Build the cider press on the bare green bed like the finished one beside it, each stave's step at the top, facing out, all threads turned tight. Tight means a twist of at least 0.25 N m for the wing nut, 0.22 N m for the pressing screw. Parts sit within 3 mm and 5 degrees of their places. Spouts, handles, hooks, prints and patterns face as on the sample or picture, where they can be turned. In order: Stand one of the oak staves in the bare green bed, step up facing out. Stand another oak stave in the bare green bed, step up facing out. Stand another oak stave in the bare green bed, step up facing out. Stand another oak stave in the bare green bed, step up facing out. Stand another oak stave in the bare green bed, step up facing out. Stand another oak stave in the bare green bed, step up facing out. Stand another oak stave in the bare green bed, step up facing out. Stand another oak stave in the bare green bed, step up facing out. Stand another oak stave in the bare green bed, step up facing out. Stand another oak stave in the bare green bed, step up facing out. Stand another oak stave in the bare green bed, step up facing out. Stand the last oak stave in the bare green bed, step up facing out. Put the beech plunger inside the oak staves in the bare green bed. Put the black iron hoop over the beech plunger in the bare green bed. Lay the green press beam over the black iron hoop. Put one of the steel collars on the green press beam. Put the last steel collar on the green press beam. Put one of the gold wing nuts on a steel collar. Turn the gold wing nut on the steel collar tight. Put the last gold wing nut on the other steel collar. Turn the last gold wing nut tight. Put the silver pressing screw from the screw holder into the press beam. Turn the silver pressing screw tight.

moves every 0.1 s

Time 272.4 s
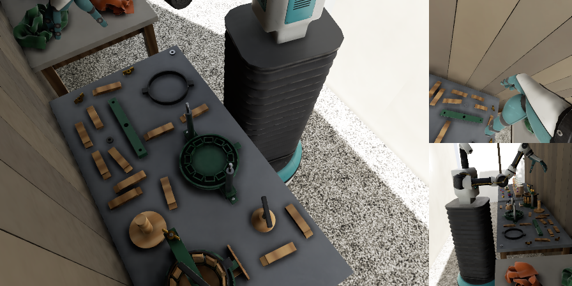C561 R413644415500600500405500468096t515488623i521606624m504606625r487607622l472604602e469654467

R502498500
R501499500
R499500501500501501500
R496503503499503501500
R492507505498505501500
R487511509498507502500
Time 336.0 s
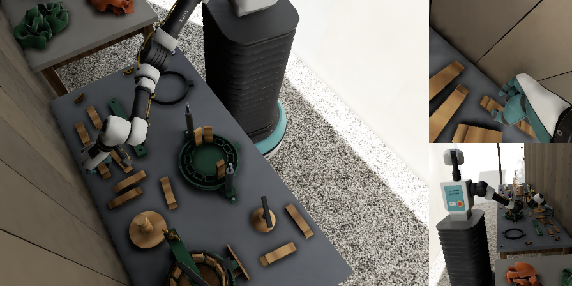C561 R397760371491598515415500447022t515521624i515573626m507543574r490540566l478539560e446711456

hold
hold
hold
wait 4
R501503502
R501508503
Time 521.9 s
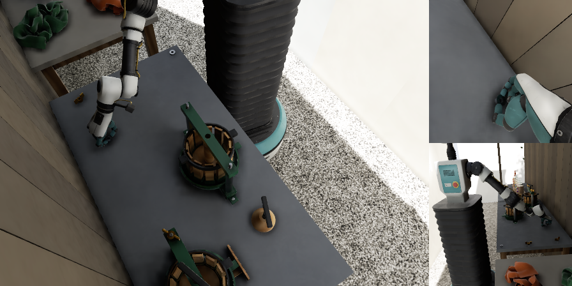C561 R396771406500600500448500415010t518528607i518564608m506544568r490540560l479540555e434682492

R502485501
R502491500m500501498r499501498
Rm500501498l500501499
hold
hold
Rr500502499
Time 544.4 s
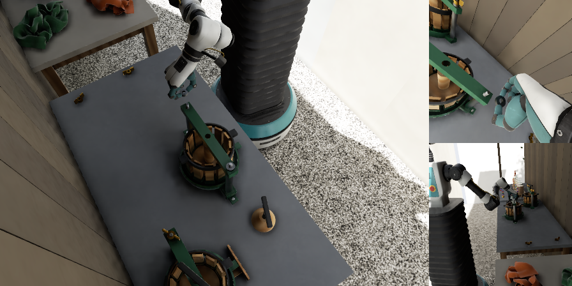C561 R472714415500600500421500438012t517526606i518562608m506544565r490542557l478542552e473690506

R511495471499493500500
R507503484
R503508496
R501506500
hold
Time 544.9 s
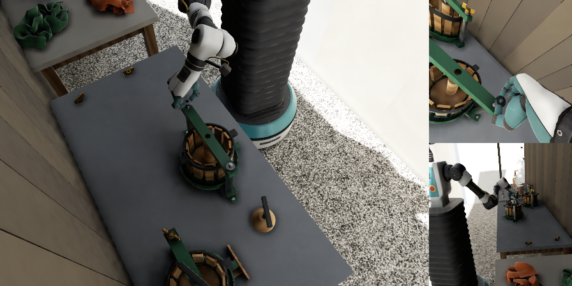C561 R475715406500600500425499433012t517526606i518562608m506544565r490542557l478542552e481691500

hold
hold
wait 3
R500498502
hold
hold
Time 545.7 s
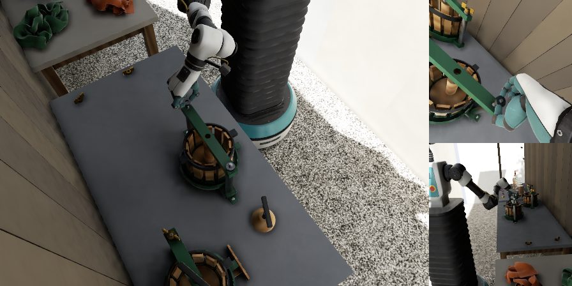C561 R474715407500600499425499433012t517526606i518562608m506544565r490542557l478542552e480691500

hold
R501499502500500501500
R501500502
R501501502
R500501501
R500501501
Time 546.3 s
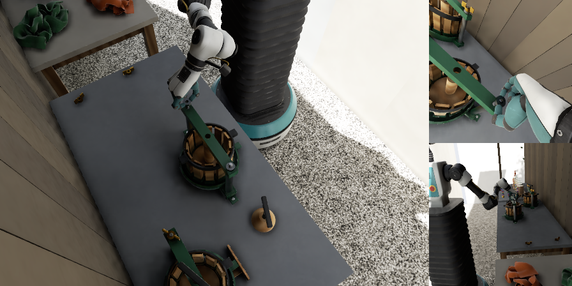C561 R474716407499600499425499433012t517526606i518562608m506544565r490542557l478542552e480691501

R501501501
R501502501
R501502501
R501501501500500501500
hold
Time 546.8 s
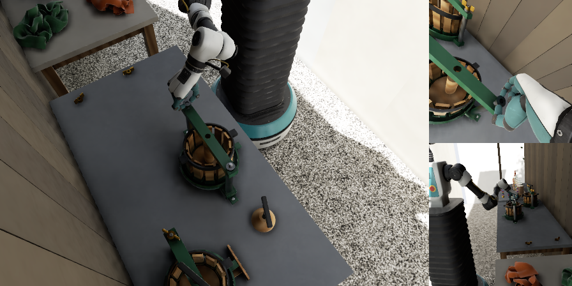C561 R474718407498600499425498433012t517526606i518562608m506544565r490542557l478542552e481692501

hold
hold
R501502501
R501506501
R501509502
R501508501
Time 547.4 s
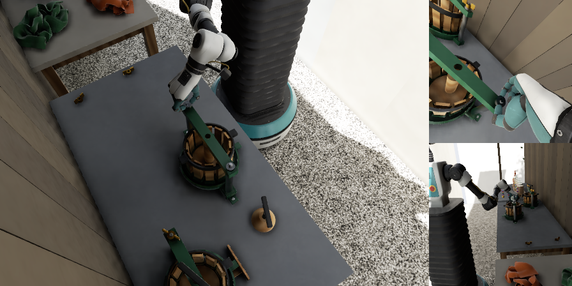C561 R474720407498600500425498433012t517526606i518562608m506544565r490542557l478542552e482692502

R501506501
R500504501
R500502501
Rt499502499r500501500
hold
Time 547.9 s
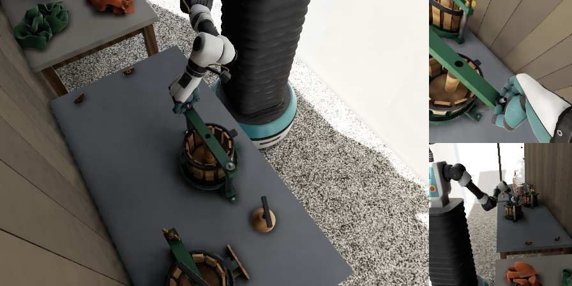C561 R474723407498600499425498433011t517526606i518562608m506544565r490542557l478542552e482693503

hold
Rt499501499i500497499
Rt501500500i500499500r500499500
Rt500497500i500502500
Rt500495500i500504500
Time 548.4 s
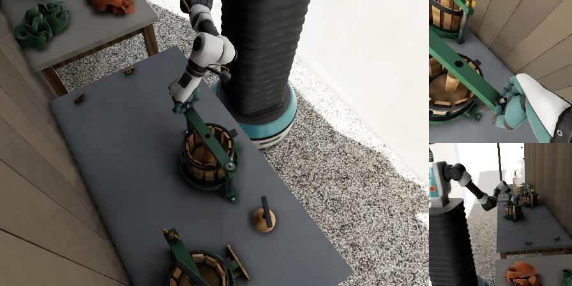C561 R474723407498600499425498433014t517525606i518563608m506544565r490542557l478542552e482693503

Rt500495501i500505500
Rt500498500
hold
Ri500502500
R501495501
R501490501i499501500
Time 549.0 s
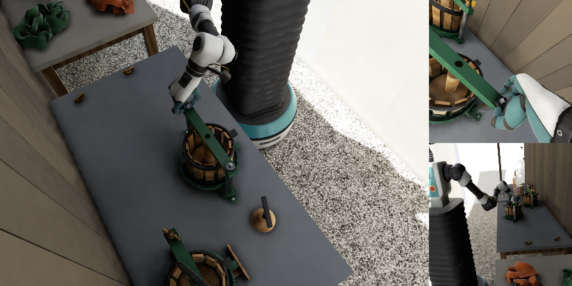C561 R474722407498600500425498433019t517522606i518568608m506544565r490542557l478542552e482693503

R501482500t500502500i499503500m500500502r500500502l500499501
R501476500i499502500m500499505r500499504
R501475501m500500506l501498503
R501478501m500500506l501498504
R501484501m500500505r500500502l501499505
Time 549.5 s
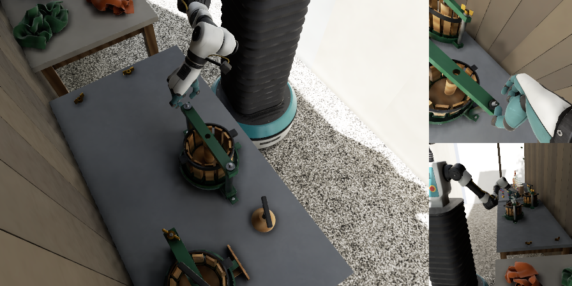C561 R474713407498600499425498433018t517524606i517570608m506544572r490540562l479539556e480691500

R501491501r500500502l500500504
Rr500500502
Rr500500502l500500502
Rr500500502
Rr500500502
Rt500498504i499504506
Rt501489513i498515514
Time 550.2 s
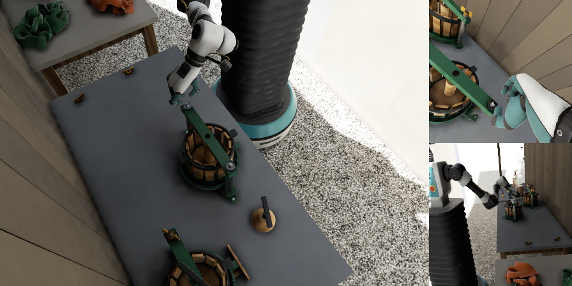C561 R474712407498600499425498433019t517524607i517571609m506544574r490540566l478539560e480690500

Rt502477517i498527516
Rt498470512i499529509
Rt499476504
Rt498487500i501508499
Rt499494499
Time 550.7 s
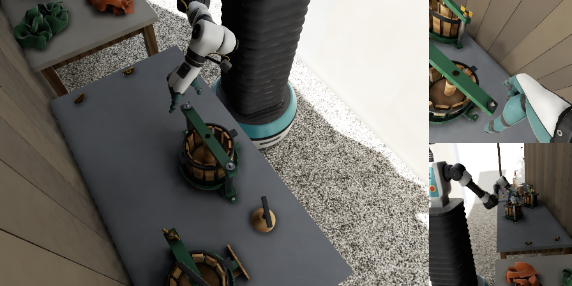C561 R474712407498600499425498433069t517490624i515605624m506544574r490540566l478539560e480690500

hold
R500499502
R497501508500502500500
R493504516499505500500t500505501i500495501
R486511527498510501500t500511502i500489502
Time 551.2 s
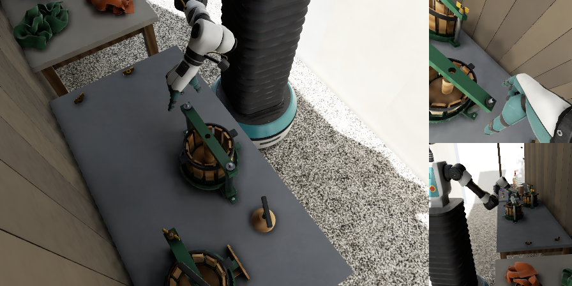C561 R473713411498600499423498437067t516491624i515602625m506544574r490540566l478539560e477690502

R480518535498515501500t500513501i500484501
R476522540498519501500t500512500i500486500
R475522539498521501500t499510500i499488500
R476522536498521501500t499511500i499487500
R476521534499521501500t500512500i500487500
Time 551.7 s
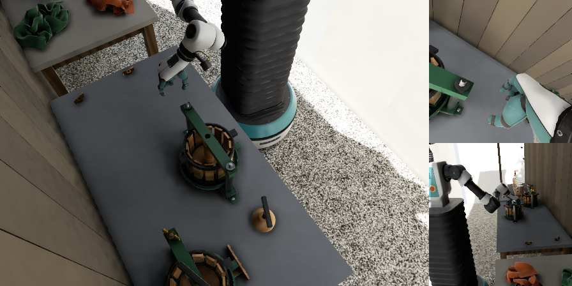C561 R461724428496600496407495464037t515509625i514580625m506544574r490540566l478539560e465689516

R475520534499521501500t500510500i500488500
R474519534499521501500t500509500i500495500
R474518533500521501500t500509500i500496500
R473517531500521501500t500502499i501495499l501500499
R473517531500522501500t500503500i500498500l501500500
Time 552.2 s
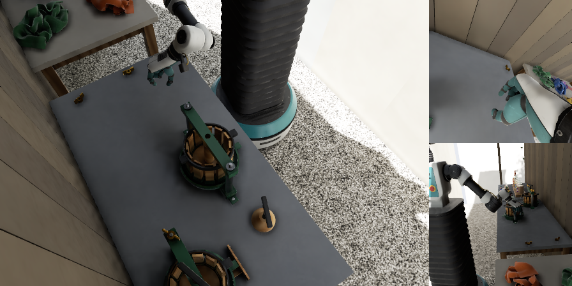C561 R449733443493600497400493495020t515522625i515571625m506544574r490540566l479539560e456684524

R473517531500521501500t500503500i500497500
R473517531501521501500t501507499i501494499m500500497r500500497l500500498
R472516531501521500500t500502500i500498500m500500501r500499500l499500500
R471515531500521500500t500499500i500502500m500500501r500500501l500500501
R471515531500521500500i499504501l500500501
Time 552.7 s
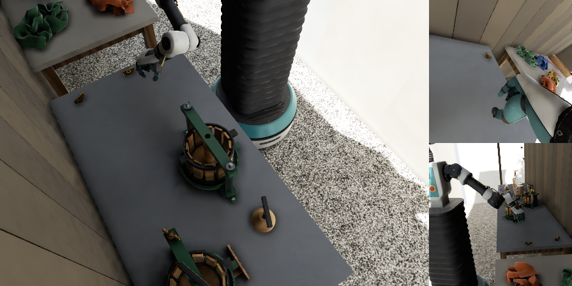C561 R433743459492600499406493534017t515524624i516569625m506544574r490540566l478539560e447675528

R470516532500521499500
R470516533501522499500
R469515533501521499500
R469516533501521499500
R468516534500521498500
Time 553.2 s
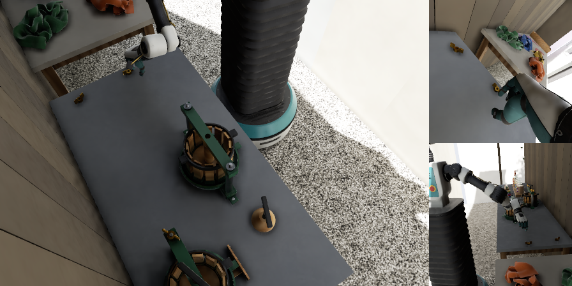C561 R418752476494600503424494565018t515523624i515570626m506544574r490540566l478539560e441665528

R468517535500521498500
R471517534500518498500
R475517530500515499500
R482514523499510499500
R489511514500506499500
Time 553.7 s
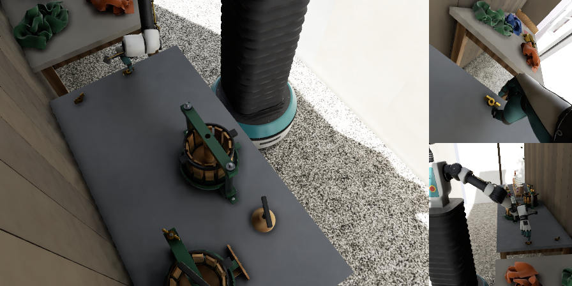C561 R406760489498600503442496582018t515523624i515570626m506544574r490540566l478539560e440664530

R495506508500502500500
R499504503
R501501501
hold
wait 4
R502497500
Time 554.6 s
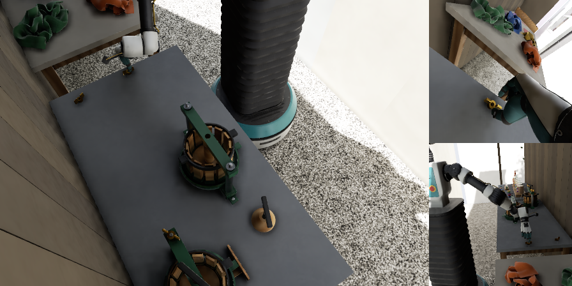C561 R404763491498600503444496583018t515523624i515570626m506544574r490540566l478539560e442667531

hold
hold
hold
R500502499500501500500
R500507499
R500512499
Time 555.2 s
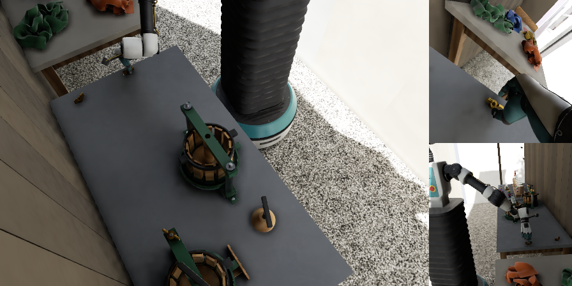C561 R404764491498600503444497583018t515523624i515570626m506544574r490540566l478539560e443670531

R501512499
R501511500
R502509501
hold
hold
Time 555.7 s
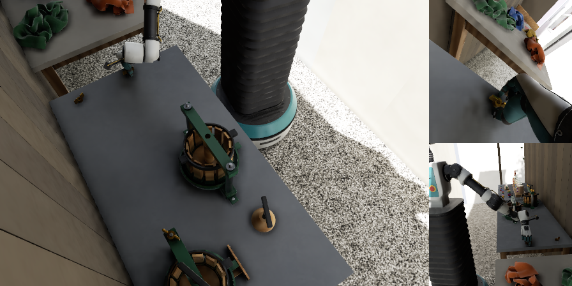C561 R404770491498600503444496583018t515523624i515570626m506544574r490540566l478539560e449677530

hold
R501498500t500506500i500494500
hold
Ri500494500
Rt500505500i501494500
Ri501494500
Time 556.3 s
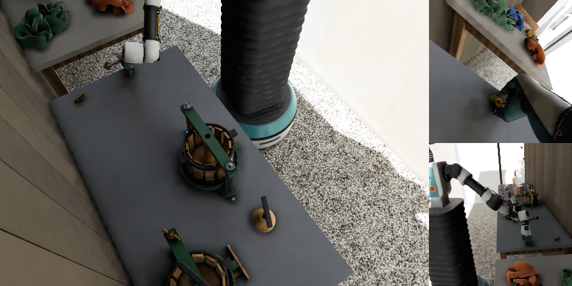C561 R403770491498600503444496583009t515529625i516563626m506544574r490540566l478539560e449677530

Rt500501499i500497499
Rt500506498i500492497m500500499r500500499l501500499
Rt501511497i502488496m500500497r500500497l501500497
R501497499t501514496i502488496
R501494500t501512497i502490497m500500497r500500497l501500497
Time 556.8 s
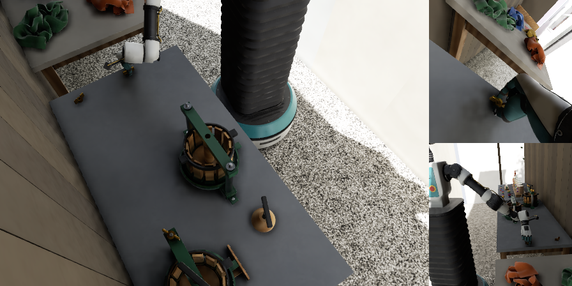C561 R403770490498600503444497583007t515530624i516561625m506544572r490540563l479539557e449677530

R501490500t500507498i500494498m500500497r500500497l501500497
R501486500t500506499i500495499m500500497
R501483500m500500497r500500497
R501483500t501506499m500500497r500501498l500501499
R502484500
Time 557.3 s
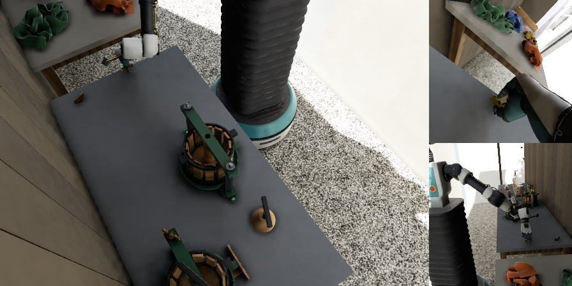C561 R403764490498600503444496583008t515530624i515562626m507544567r490541560l479540554e444671531

R502488500
Rt501507498i501493498m500500499r500501499l500501499
Rt501509497i502492497m500500498r500501498
Rt501510497i502490497l500501498
Rt501511497i502489497m500501498r499501498
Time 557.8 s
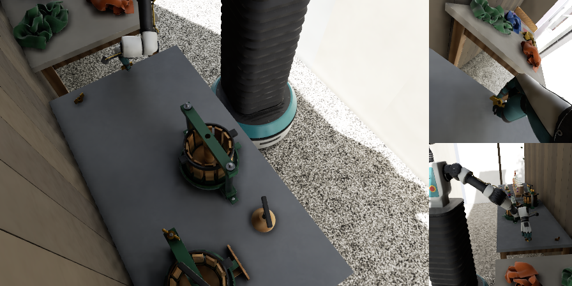C561 R404762490498600503444497583007t515530624i516561625m507544565r490542558l479541552e442667530

R504495498500499500500t501513497i501487496m500501498
R508490495501498500500r500501498
R514484488502493500500r500501499
R521481481503488501500t501513496i502487496
R526480475503483501500
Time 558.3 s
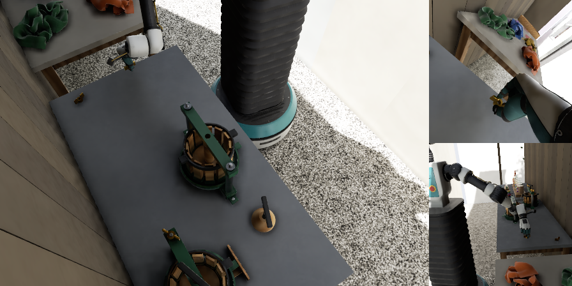C561 R409757485497600505435494576007t515531624i515561626m507545563r490543556l479541551e440664530

R527479473503481501500
R527479472503480501500
R526479472503480501500
R526480471502480501500
R525479471502480501500
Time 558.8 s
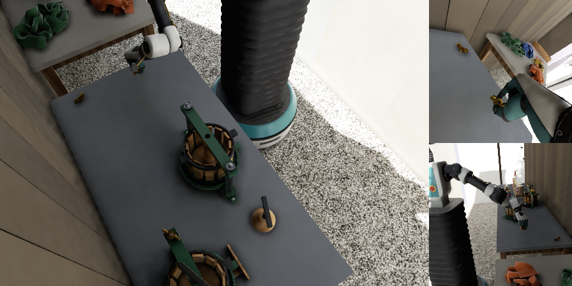C561 R421748472493599508414490550007t516531624i515561626m507545563r490543556l479541551e442666528

R526479471502480501500
R525478471502480501500
R525478470501480500500
R524478470501480500500
R524477469500480501500
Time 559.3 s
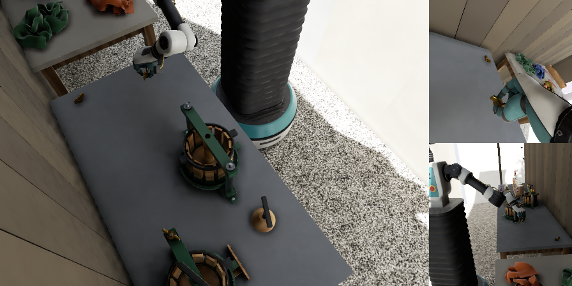C561 R433738457490599508402488519007t516531624i515561626m507545563r490543556l479541551e446672526

R525477470500480501500
R526476469500479500500
R525477469500479500500
R525476467500479499500
R526476467500480499500
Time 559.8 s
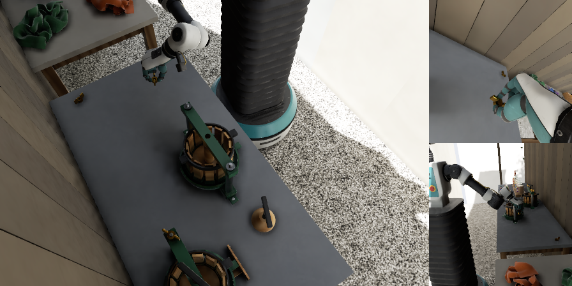C561 R444727442488599504402488484007t516531624i515561626m507545563r490543556l479541551e451678523

R527475466500480499500
R527476467500480498500
R527476467499480498500
R527476467499480497500
R528477467500480497500
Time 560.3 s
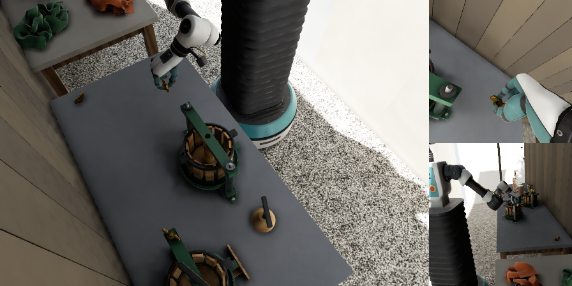C561 R457716426490600500412491453007t516531624i515561626m507545563r490543556l479541551e459683515

R528477467500480497500
R529479468500480497500
R529481469501480496500
R528485472501481496500
R526489475501483496500
